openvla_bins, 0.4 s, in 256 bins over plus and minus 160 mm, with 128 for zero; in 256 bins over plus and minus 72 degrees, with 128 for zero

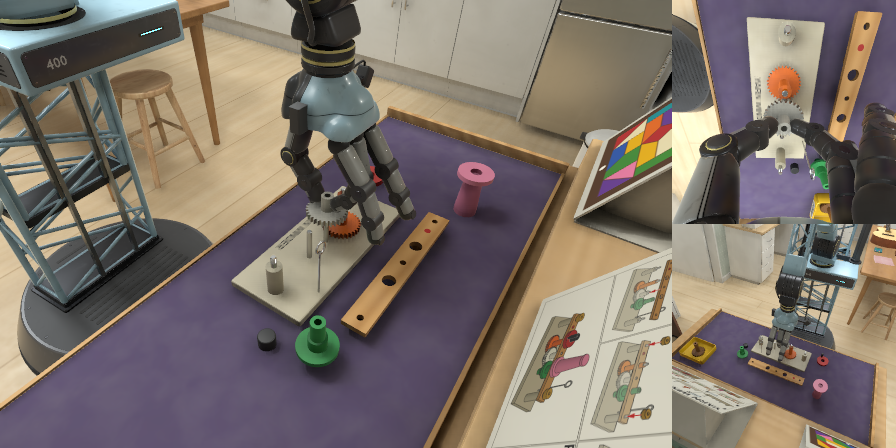R -12 -42 603, -2 76 64, 83 37 -42, 12, tips 0 -19 175, 30 108 170, 0 17 177, -30 95 176. Camera 1277, 4 -76 -65

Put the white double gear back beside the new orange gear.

128 137 136 128 128 128 0 128 128 128 128 128 128 128 128 128 128 128 128
